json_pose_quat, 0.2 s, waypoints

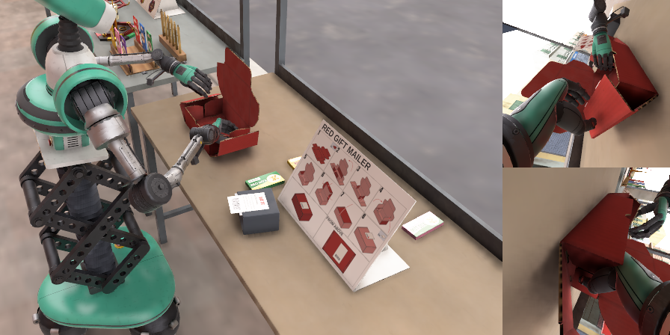R 526 -97 33, 85 -5 -52, 0 100 -10, 0, tips 17 40 124, 22 53 126, 3 50 125, -12 47 121, -27 48 108. L 510 145 107, 60 -32 -73, -4 91 -42, 41, tips 15 -20 124, 21 -77 125, 4 -74 125, -13 -75 121, -28 -77 109. Base. Camera -134 -1527 1111, 36 71 -61, 89 -46 0
{"right": {"position": [0.526, -0.097, 0.033], "rotation": [0.489, -0.024, 0.871, -0.043], "gripper": 0.000, "thumb": [0.017, 0.040, 0.124], "index": [0.022, 0.053, 0.126], "middle": [0.003, 0.050, 0.125], "ring": [-0.012, 0.047, 0.121], "little": [-0.027, 0.048, 0.108]}, "left": {"position": [0.510, 0.145, 0.107], "rotation": [0.306, -0.086, 0.927, -0.200], "gripper": 0.041, "thumb": [0.015, -0.020, 0.124], "index": [0.021, -0.077, 0.125], "middle": [0.004, -0.074, 0.125], "ring": [-0.013, -0.075, 0.121], "little": [-0.028, -0.077, 0.109]}, "base": [0.000, 0.000, 0.000]}

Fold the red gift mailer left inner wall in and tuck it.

{"right": {"position": [0.527, -0.101, 0.020], "rotation": [0.501, -0.023, 0.864, -0.043], "thumb": [0.020, 0.074, 0.106], "index": [0.019, 0.033, 0.116], "middle": [0.005, 0.041, 0.120], "ring": [-0.012, 0.043, 0.119], "little": [-0.027, 0.047, 0.108]}, "left": {"position": [0.512, 0.151, 0.088], "rotation": [0.258, -0.122, 0.917, -0.280], "gripper": 0.044, "thumb": [0.015, -0.018, 0.124], "index": [0.021, -0.076, 0.125], "middle": [0.004, -0.076, 0.125], "ring": [-0.013, -0.077, 0.121], "little": [-0.028, -0.079, 0.109]}, "base": [0.000, 0.000, -0.001]}
